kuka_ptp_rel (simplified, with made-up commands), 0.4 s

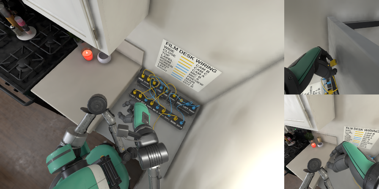R joints 140 -7 -48 47 102 -86 53, 401 203 506, -38 55 -74, 82 57 0, 10, tips 15 29 124, 15 65 126, 6 43 74, -10 40 66, -22 39 59. L joints 130 29 -125 135 21 -66 49, 494 15 21, 75 29 -59, -38 92 -4, 16, tips 15 -25 125, 15 -68 125, 6 -43 74, -10 -40 65, -21 -39 59. Torso joints 159. Base. Camera 353 72 1028, 25 26 -93, 85 -52 8

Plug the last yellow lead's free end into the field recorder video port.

R: PTP_REL {A1 -0.10, A2 0.05, A3 -0.02, A4 0.16, A5 -0.01, A6 0.04, A7 0.06}
L: PTP_REL {A1 3.93, A2 5.06, A3 2.45, A4 -2.50, A5 14.45, A6 11.88, A7 -3.58}
L: GRIP(16.3)
